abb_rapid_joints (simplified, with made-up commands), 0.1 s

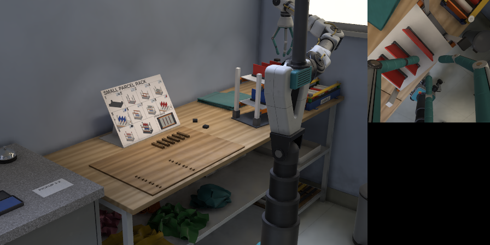R joints 143 81 -117 78 91 -114 170, 411 -715 372, 0 -1 -100, -100 -9 0, 45, tips 0 -29 199, 25 15 199, -25 15 200. Torso joints 368. Base. Camera -790 1627 945, 59 -72 -36, -78 -63 0
MoveAbsJ [142.7,81.0,-116.7,77.6,91.0,-114.5,169.8], v10, fine, tool0;
g_MoveTo 44.7;
Set_thumb [0.0,-28.5,199.4];
Set_index [24.9,14.7,199.5];
Set_middle [-24.8,14.6,199.7];
Set_torso [367.8];
Set_base [0.0,0.0,0.0];

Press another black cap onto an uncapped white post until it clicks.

MoveAbsJ [143.4,78.2,-118.8,83.3,96.8,-112.9,166.9], v300, fine, tool0;
g_MoveTo 44.6;
Set_thumb [0.0,-28.5,199.3];
Set_index [25.4,15.0,199.5];
Set_middle [-24.9,14.7,199.7];
